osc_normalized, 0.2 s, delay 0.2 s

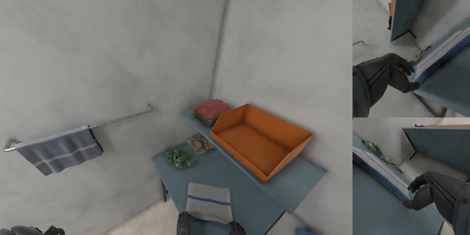R 422 -151 814, 62 14 -77, 75 17 64, 27, tips 12 20 104, 17 59 105, 3 59 105, -11 60 102, -24 61 92. L 384 60 814, 63 10 -77, -76 -11 -64, 27, tips 12 -20 104, 18 -59 105, 3 -59 105, -11 -59 102, -23 -61 92. Base. Head 20 34. Camera 135 30 1629, 77 28 -57, 34 -94 0

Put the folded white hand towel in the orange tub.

[-0.029, -0.001, 0.148, -0.024, 0.082, 0.000, 0.08, -0.001, -0.017, 0.000, 0.000, 0.010, 0.000, 0.000, 0.010, 0.000, 0.000, 0.010, 0.000, 0.000, 0.011, 0.000, -0.025, 0.000, 0.146, -0.007, 0.090, 0.002, 0.07, -0.001, 0.019, 0.000, 0.000, -0.013, 0.000, 0.000, -0.020, 0.000, 0.000, -0.019, 0.000, 0.000, -0.018, 0.000, 0.000, 0.000, 0.000, 0.000, 0.000]
